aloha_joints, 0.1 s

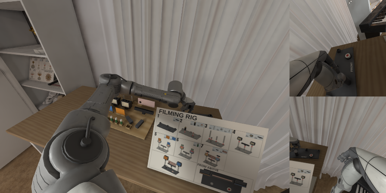R joints 69 57 -33 93 -101 83 -141, 649 -147 321, -10 28 -95, 98 21 -4, 104, tips 9 -10 133, 25 112 135, 7 113 135, -11 113 131. L joints 61 69 -70 108 57 -48 43, 700 278 89, 1 -2 -100, -93 37 -2, 9, tips 16 -32 134, 17 -67 135, 7 -47 76, -11 -44 67. Torso joints 669. Base. Head 46 33. Camera 123 70 588, 58 61 -55, 72 -69 0
[1.064, 1.196, -1.218, 1.893, 1.000, -0.829, 0.751, 0.08, 0.016, -0.032, 0.134, 0.017, -0.067, 0.135, 0.007, -0.047, 0.076, -0.011, -0.044, 0.067, 1.209, 1.001, -0.580, 1.628, -1.755, 1.440, -2.456, 1.00, 0.009, -0.010, 0.133, 0.025, 0.112, 0.135, 0.007, 0.113, 0.135, -0.011, 0.113, 0.131, 0.669, 0.000, 0.000, 0.000, 0.809, 0.572]

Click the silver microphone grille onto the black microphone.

[1.076, 1.205, -1.213, 1.902, 1.016, -0.839, 0.748, 0.09, 0.016, -0.031, 0.134, 0.017, -0.067, 0.135, 0.006, -0.047, 0.075, -0.011, -0.044, 0.067, 1.209, 1.001, -0.580, 1.629, -1.755, 1.440, -2.456, 1.00, 0.009, -0.010, 0.133, 0.025, 0.112, 0.135, 0.007, 0.113, 0.135, -0.011, 0.113, 0.131, 0.669, 0.000, 0.000, 0.000, 0.809, 0.572]
